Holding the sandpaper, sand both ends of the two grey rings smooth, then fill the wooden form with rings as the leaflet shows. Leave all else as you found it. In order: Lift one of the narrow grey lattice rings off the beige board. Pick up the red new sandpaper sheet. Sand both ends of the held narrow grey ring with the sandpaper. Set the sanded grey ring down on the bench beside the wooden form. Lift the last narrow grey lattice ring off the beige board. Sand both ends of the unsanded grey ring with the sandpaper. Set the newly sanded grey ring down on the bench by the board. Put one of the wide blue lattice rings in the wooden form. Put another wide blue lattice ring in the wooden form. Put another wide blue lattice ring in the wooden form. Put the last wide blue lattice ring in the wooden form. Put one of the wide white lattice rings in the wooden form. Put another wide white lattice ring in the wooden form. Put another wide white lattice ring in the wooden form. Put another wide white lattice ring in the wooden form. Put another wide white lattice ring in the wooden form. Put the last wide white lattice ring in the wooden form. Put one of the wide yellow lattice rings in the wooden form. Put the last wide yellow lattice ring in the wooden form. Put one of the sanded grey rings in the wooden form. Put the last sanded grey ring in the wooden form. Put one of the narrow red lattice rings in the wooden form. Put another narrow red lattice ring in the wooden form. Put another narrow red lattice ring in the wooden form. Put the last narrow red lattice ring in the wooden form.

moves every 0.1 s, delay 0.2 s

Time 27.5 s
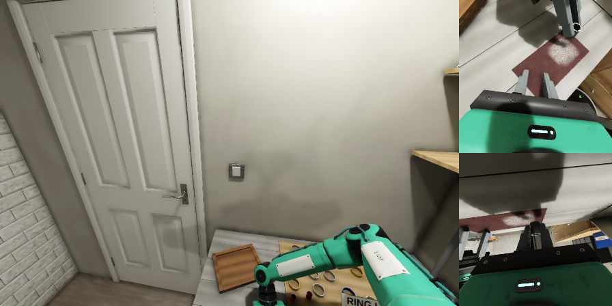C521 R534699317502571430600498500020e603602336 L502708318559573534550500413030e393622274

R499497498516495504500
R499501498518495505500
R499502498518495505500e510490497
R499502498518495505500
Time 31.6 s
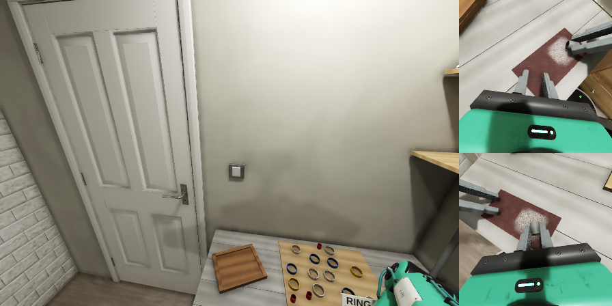C521 R531707312465571562587500549029e618616315 L502709318559573534550500414030e393622275

R499499499
hold
hold
R500499500499500499500
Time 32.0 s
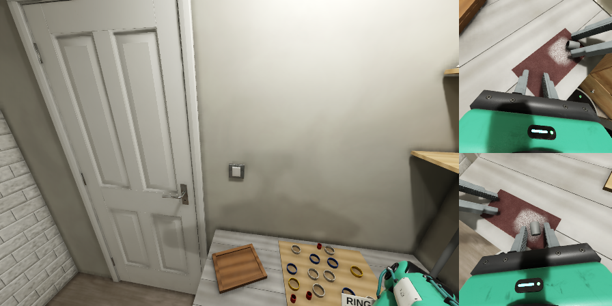C521 R531707312465571562587500549036e617617315 L501709318559573534550500413030e393622275

R500497500493500496500
R499495501487500492500
R499494501484500490500
R498495501483500490500e495483517
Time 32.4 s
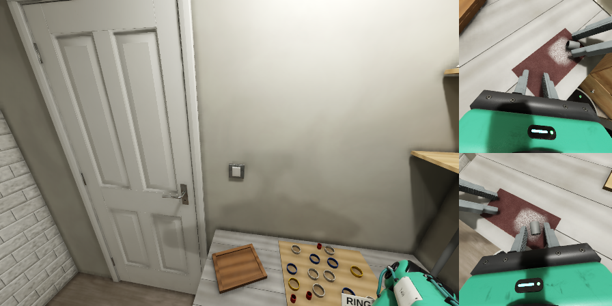C521 R531706312470578555587500549036e618614317 L501709318559573534550500413030e393622275

R498496501482500490500
R499498501482500490500
R499498501483500490500
R499499500483501490500
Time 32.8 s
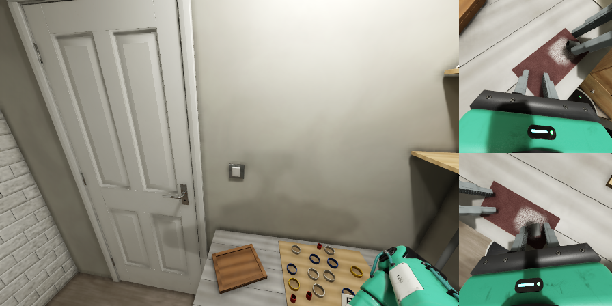C521 R531705313482593533587499550036e616607324 L502709318559573534550500413030e393622275

R499499500483501490500
R499499500483500490500e483490519
R499499501482500490500
R499498500482500490500
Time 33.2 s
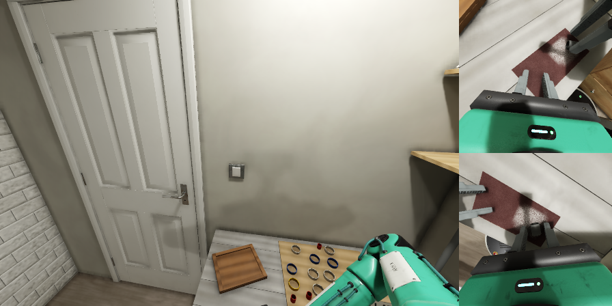C521 R530704313495599510587499549036e610603330 L501709318559573534550500413030e393622275

R500498500483500490500
R500499500483500490500
R499499500483501490500
R499499500483501490500
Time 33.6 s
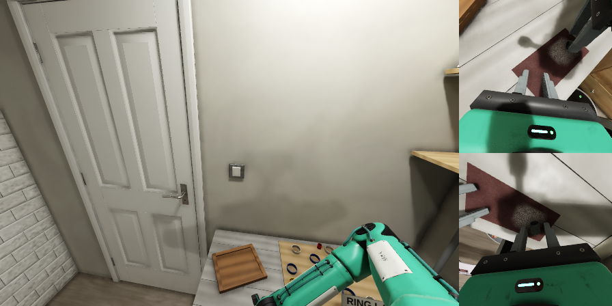C521 R530704313507599488587500550036e603601336 L502709318559573534550500413030e393622275

R499499499482500490500
R499499499482500490500
R499500500483500490500e475507509
R499502500483500490500
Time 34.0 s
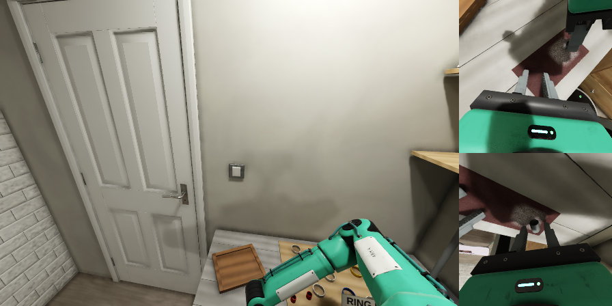C521 R530703314522589461587500549036e595603340 L502709318559573534550500413030e393622274

R499503500483500490500
R500503499484500491500
R500501499490500494500
hold
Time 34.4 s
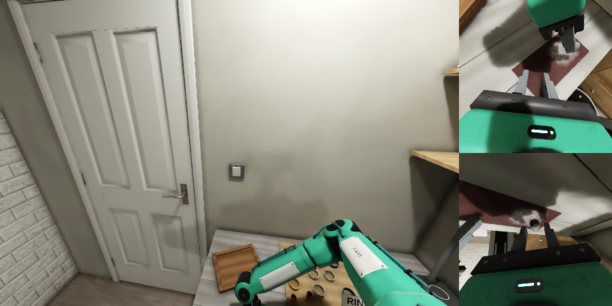C521 R530704314533575443587500549036e585607342 L502708318559573534550500413030e393622274

hold
hold
R502505497
R503508495501499500464
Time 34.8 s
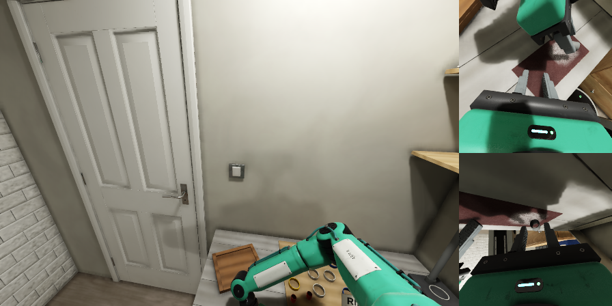C521 R530704314535570438587500549036e583608342 L502709318559573534550500413030e393622274

R502507496
hold
hold
hold
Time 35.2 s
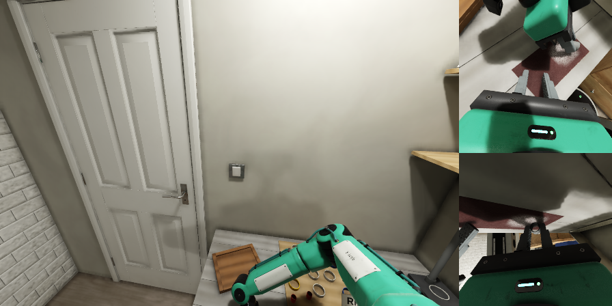C521 R531707312536571439586500550020e583610342 L502709318559573534550500413030e393622274

hold
hold
hold
hold
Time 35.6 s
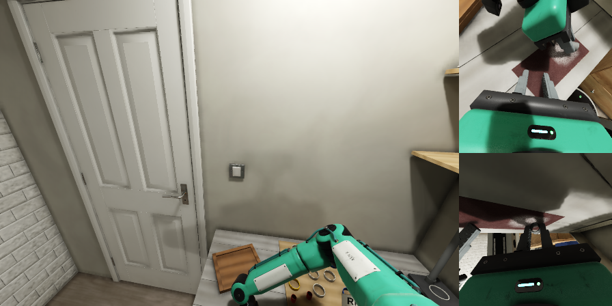C521 R531707313535571439587500550020e583610341 L502709318559573534550500413030e393622274

hold
hold
hold
hold
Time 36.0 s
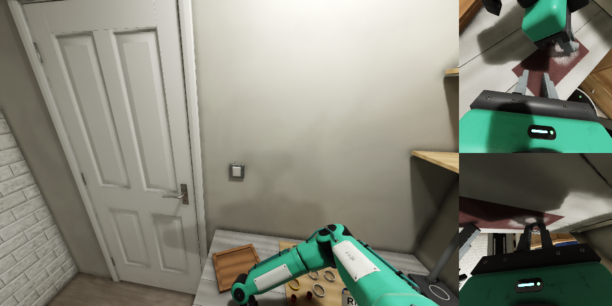C521 R531707313535571439587500550020e583610341 L502709318559573534550500413030e393622274

hold
R502493499
R501485498501500500500
R499482499505499504500
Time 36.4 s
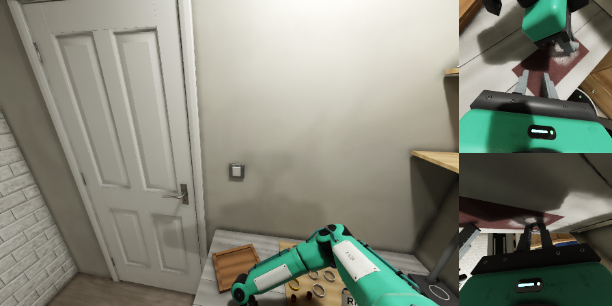C521 R531706312536571439586500550020e584609341 L502708318559573534550500413030e393622274

R497486500509498507500
R497493500512498509500e515485500
R497498501513498510500
R496500501514498511500
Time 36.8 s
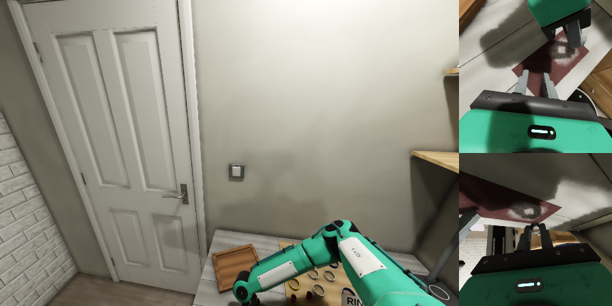C521 R530701312532578447586501552020e590604342 L502709318559573534550500413030e393622274

R496500501515498512500
R495500500515498512500
R495500500515497511500
R495500501515497511500
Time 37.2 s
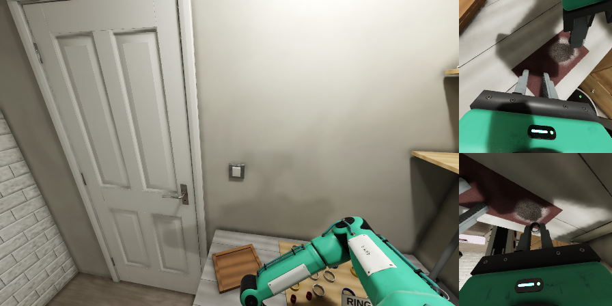C521 R529701313519592465584503555020e597601340 L502709318559573534550500413030e393622274

R495500501514498511500
R496500500514498512500
R496499501515497512500e515499491
R495499500515497511500
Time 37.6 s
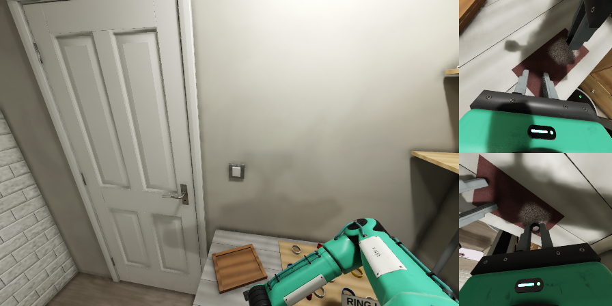C521 R527701313505599486581505558020e604600336 L502709318559573534550500413030e393622274

R494498501515498511500
R495498501515498512500
R496498501515498512500
R495497500515497511500
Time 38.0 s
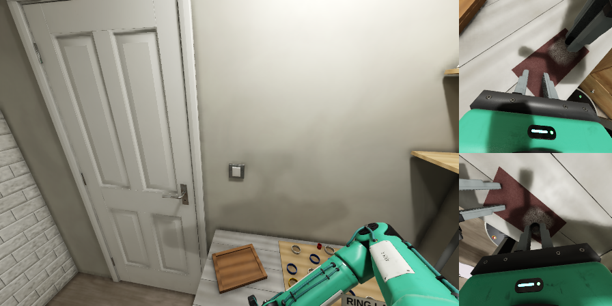C521 R525701314488599507578505562020e610601331 L502709318559573534550500413030e393622274

R494497501515497511500
R494497501515498512500
R495497500515498512500e511508486
R496496500515498511500
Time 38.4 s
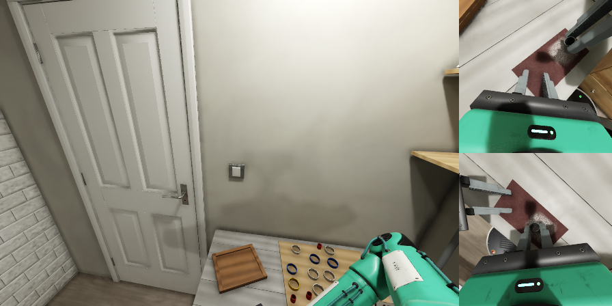C521 R523700315472592527575503566020e616605325 L502709318559573534550500413030e393622275

R495497500515497511500
R495501500514497511500
R496505500513498510500
R498511499508499506500
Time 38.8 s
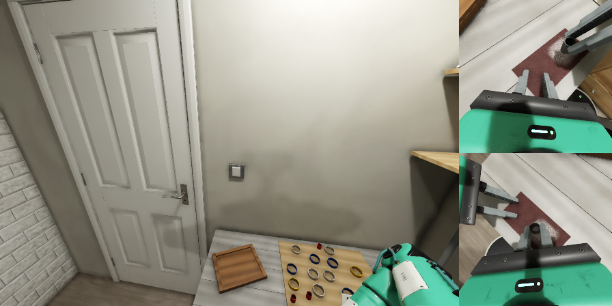C521 R521699315457579544572501569020e619609319 L501709318559573534550500413030e393622275

R499514499
R499510499
hold
hold
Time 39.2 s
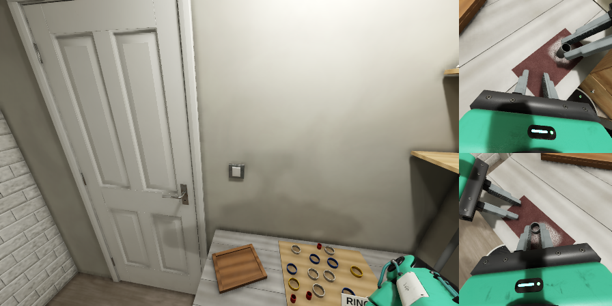C521 R520703315450571551571500570020e619614316 L501709318559573534550500413030e393622275

hold
R499502501
R497507502
R496509501
R497506500
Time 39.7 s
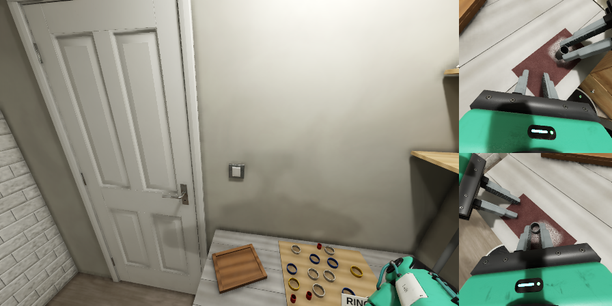C521 R520704315451571551571500570020e618614316 L501709318559573534550500413030e393622275

R501505499
hold
R503505499499500499500
hold
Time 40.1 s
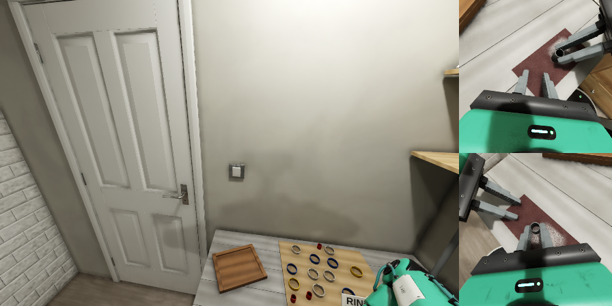C521 R519706316450570551571500570020e617616317 L502709319559573534550500413030e393622275

hold
hold
R518504499
R533503499
R542503500
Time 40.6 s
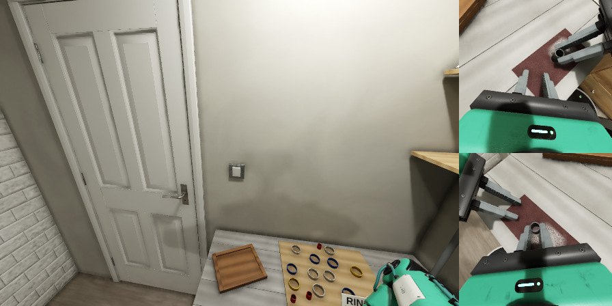C521 R520706315449570551571500571020e619614316 L502709318559573534550500413030e393622275

R538502501
R521500501
R499497502e498498504
R477496504499500498500e485509512
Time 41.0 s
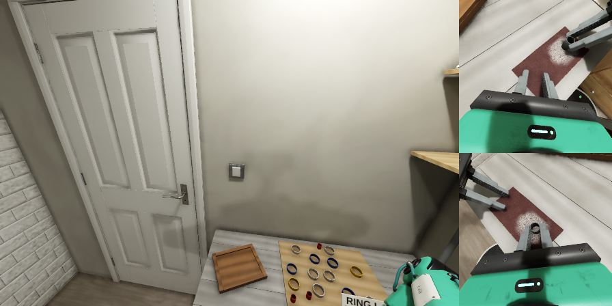C521 R533706315449570550571501571020e627607312 L502709319559573535550500414030e393622275

R465498506499500497500e477516516
R468503505499500498500
R482505503
R505504498
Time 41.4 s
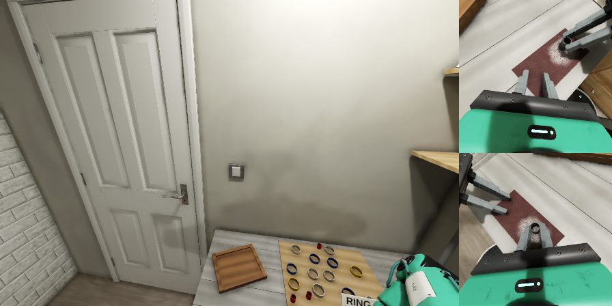C521 R522705317452572549571499570020e619612317 L502709318559573534550500414030e393622274

R524503493
R535503491
R536502492
R520499496
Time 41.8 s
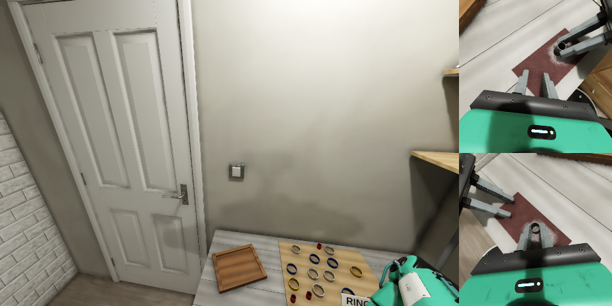C521 R528706316451572549571500571020e624610314 L502709318559573534550500414030e393622275

R499496499
R476496494501501500500e484516508
R462499487503500500500e474529509
R466503489e475528507
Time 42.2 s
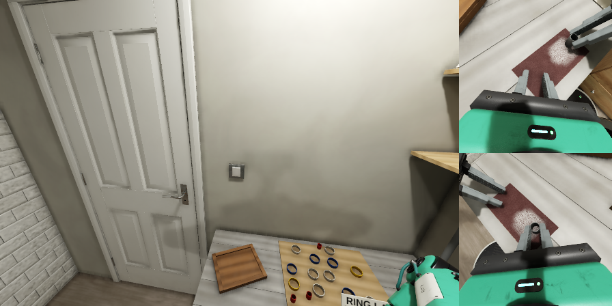C521 R530705315452572550571499570020e624609314 L501709318559573534550500414030e392622275

R482505496e485516503
R506504497e502499498
R525502494e515488493
R535502492e521483490
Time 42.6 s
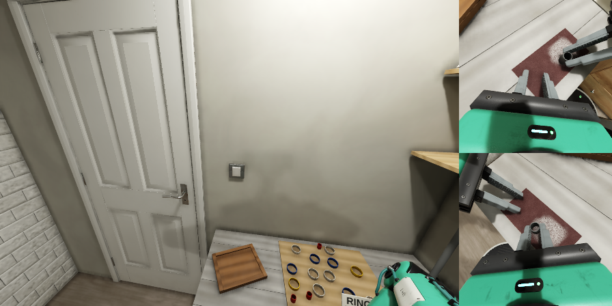C521 R520706311452571552571497570020e618616315 L502709318559573534550500414030e393622275

R534501492e520483490
R519498496
R499496502
R479496520499500501500
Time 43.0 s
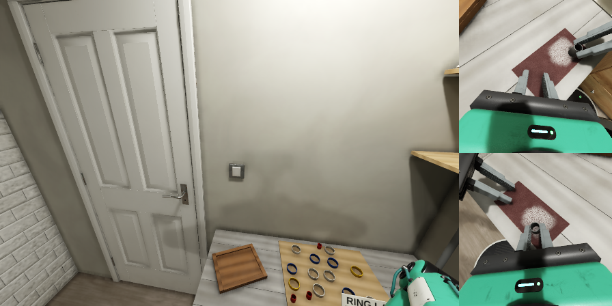C521 R532705309451571551571498570020e625610312 L501709318559573535550500414030e393622275

R469499532498500502500
R473503525498500501500e483506515
R484505509
R506503500
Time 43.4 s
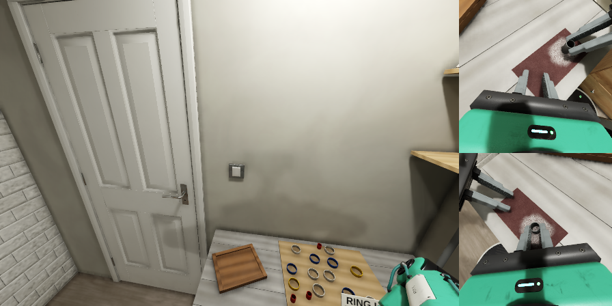C521 R523705317450571550571500570020e620612316 L501709318559573534550500413030e393622275

R525502499
R536502500
R536501500
R520498500
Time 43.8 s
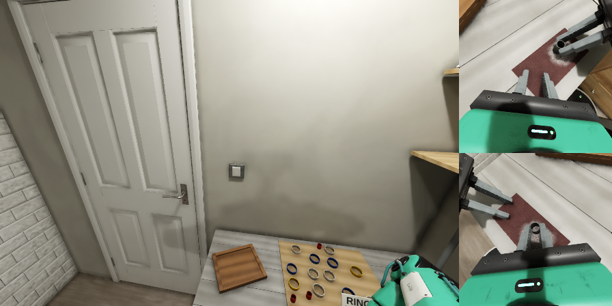C521 R528706318450571550571501571020e624608314 L502709318559573535550500414030e393622275

R498496499
R473496491500500498500e482516510
R461498484501500497500e472528512
R466502488501500497500e474526510
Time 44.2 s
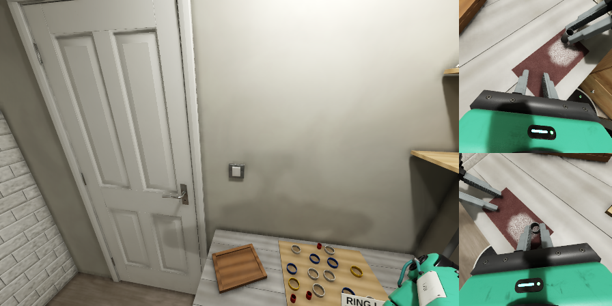C521 R531705318451571550571500570020e624608314 L501709318559573534550500414030e392621275

R482506496
R505504497
R524502490
R534502487
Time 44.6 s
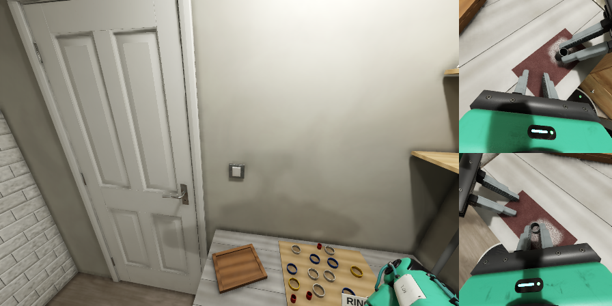C521 R520706314453572551571498570020e618615316 L502709318559573534550500413030e393622275

R535501488
R519499493
R498496500
R477496507501500501500e487509510
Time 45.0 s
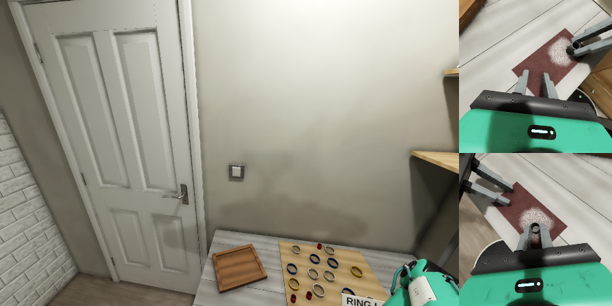C521 R532706310452572550571498570020e626609311 L502709318559573534550500414030e393622275

R466498510501500503500e480515512
R470503507501500503500e481517508
R483506502
R506504499
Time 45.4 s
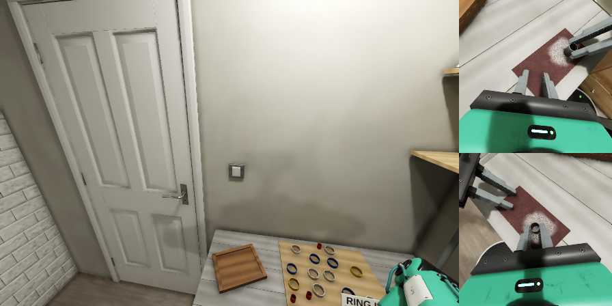C521 R522705313451570551571499570020e619615315 L502709318559573534550500413030e393622275

R526503497
R538502496
R537502497
R520499499
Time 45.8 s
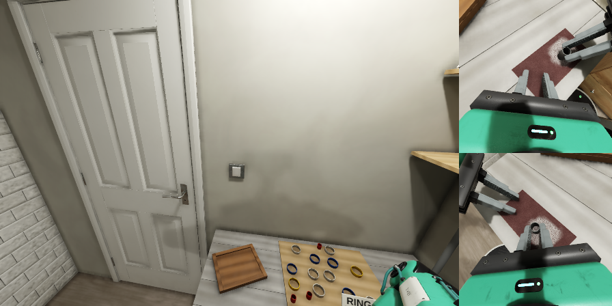C521 R526706313449569551571500571020e624611312 L502709318559573534550500413030e393622275

R499496502e498497505
R478496512498501498500
R467499520497500498500
R471503516497500499500
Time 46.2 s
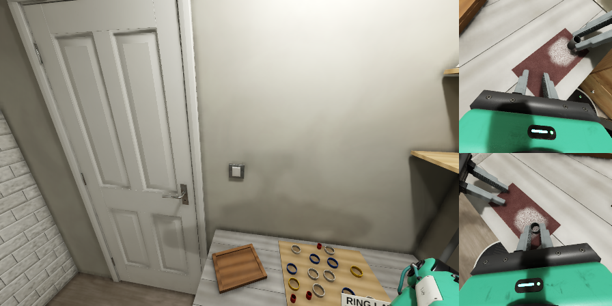C521 R528705315451570551571499570020e624609314 L501709318559573534550500414030e393622275

R483505507
R506504499
R525503496
R537502496e519481491
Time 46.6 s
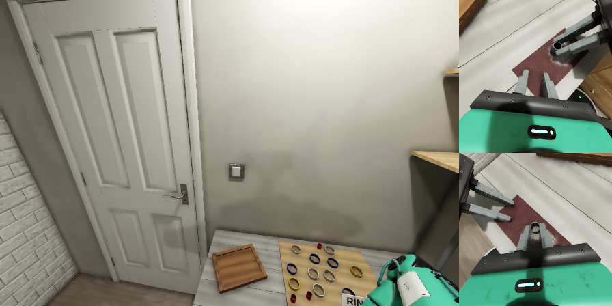C521 R521706319451572549571501570020e620612316 L502709318559573534550500414030e393622275

R538501496
R526495498
R511490499
R501491500
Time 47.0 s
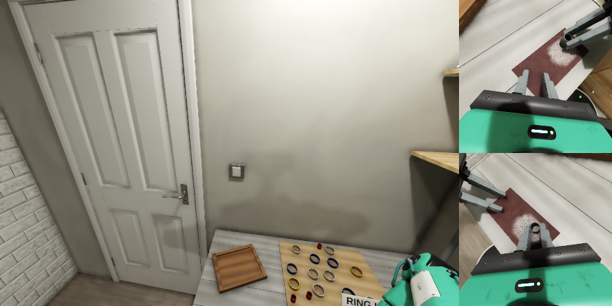C521 R533706317451572549571501570020e627605312 L502709318559573535550500414030e393622275

hold
hold
R500499499
R500498499
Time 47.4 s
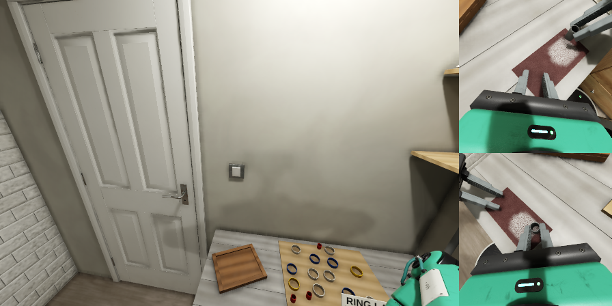C521 R535703317451572549571501570020e628603312 L501709318559573534550500413030e393622275

R500490500
R497482502
R487476511500497500500
R476477521501494500500
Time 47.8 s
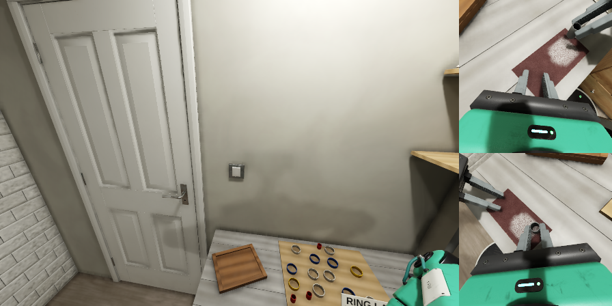C521 R534699317451572549571501570020e629601312 L501709318559573534550500414030e393622275

R466485531501492500500
R461494536501492501500e478503524
R459499539500491501500
R458500538500491500500
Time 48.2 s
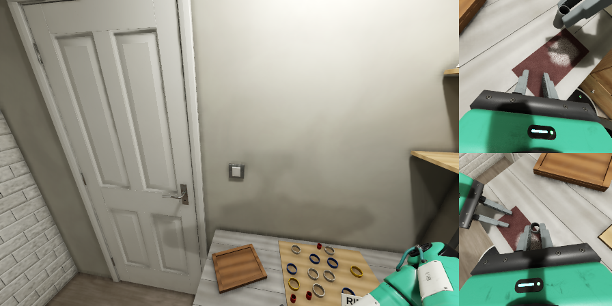C521 R522693329446571545564500577020e625599318 L501709318559573534550500414030e393622275

R459501536501491500500
R463504534501491500500
R474514525501494500500e474507518
R484523514500497500500
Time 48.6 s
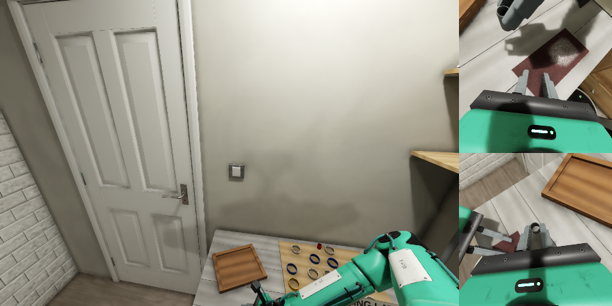C521 R505694344440571538553500585020e613601328 L502709318559573534550500413030e393622274

R493525505
R498520501
R501512499
hold
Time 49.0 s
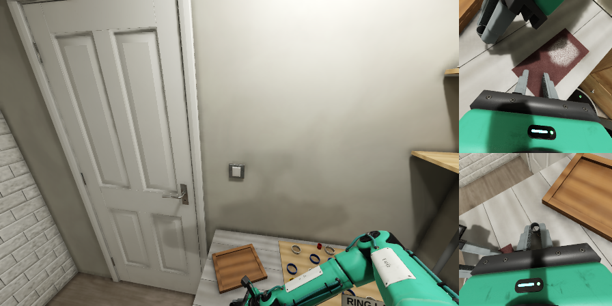C521 R501704348439571536551500586020e607607330 L502709318559573534550500414030e393622274

hold
hold
R499502499
R499507499
R500508499
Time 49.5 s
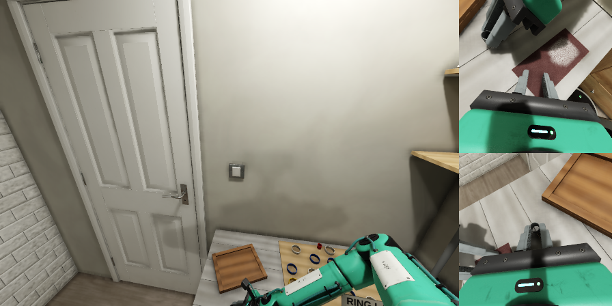C521 R501705348439571536551500586020e607608330 L502709318559573534550500413030e393622274

R501506499
R501505499
R501503499
hold
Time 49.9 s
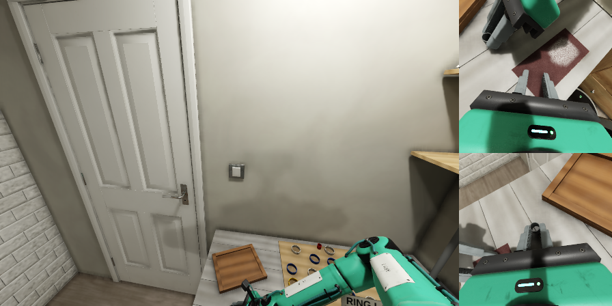C521 R501706349439570537551500586020e607609330 L502709319559573535550500414030e393622275

hold
R500501499500500500500
R501501499500500499510
R501502499500500499505
